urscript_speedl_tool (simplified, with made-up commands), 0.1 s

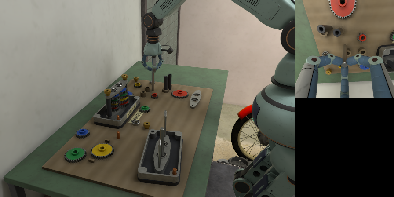R 23 470 1232, 0 100 1, -81 0 -59, 10, tips 0 -13 132, 11 6 132, -11 6 132. Base. Camera 1353, 0 45 89, 100 1 0

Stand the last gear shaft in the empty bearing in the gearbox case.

speedl(in_tool([0.000, 0.000, -0.007, 0.00, 0.00, 0.00]), a=5)
rq_move(255)
set_thumb([0.000, 0.000, 0.000])
set_index([-0.010, -0.004, -0.002])
set_middle([0.000, 0.000, 0.000])
set_base([0.000, 0.000, 0.00])
